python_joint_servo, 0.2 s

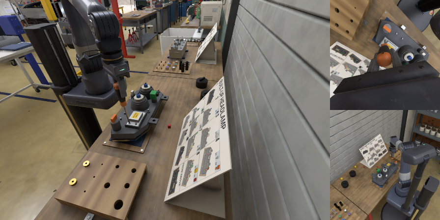R joints 40 19 90 0 71 88, 365 -256 1112, 0 0 -100, -79 61 0, 32. Torso joints 561. Base. Camera 649 -701 1417, -20 76 -63, 97 23 -3
arm.servo_j([0.698, 0.328, 1.567, -0.001, 1.247, 1.534])
arm.gripper.move(0.032)
torso.move(0.561)
base.move(0.000, 0.000, 0.000)

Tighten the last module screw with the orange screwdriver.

arm.servo_j([0.697, 0.318, 1.558, -0.001, 1.265, 1.443])
arm.gripper.move(0.000)
